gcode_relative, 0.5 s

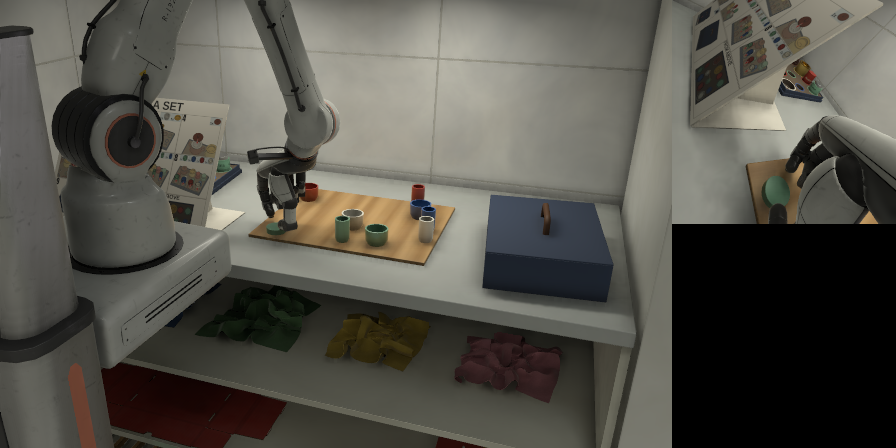R 507 -16 26, 3 2 -100, 64 77 4, 29, tips 23 32 156, 23 102 157, 9 62 105, -14 57 94, -30 55 84. Base. Camera -620 -633 580, 84 36 -40, 39 -92 0

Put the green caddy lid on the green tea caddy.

G91 G1 X2.2 Y1.1 Z-20.1
